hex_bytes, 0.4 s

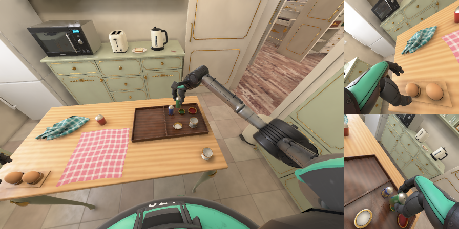R 36 422 498, 0 100 -1, -54 1 84, 27, tips 15 23 124, 24 64 125, 7 66 125, -10 42 56, -22 42 51. L -662 477 140, 1 100 0, 50 0 -87, 69, tips 15 -5 125, 24 -88 126, 6 -89 126, -10 -40 66, -21 -39 60. Base. Head -8 46. Camera 565, 0 74 68, 100 0 0

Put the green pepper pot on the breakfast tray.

6778A07FE7FA80386FDEC80080080080080080080080080080080080080080080080080080080080080048D800800800800800800800800800800800800800800800800800800800800
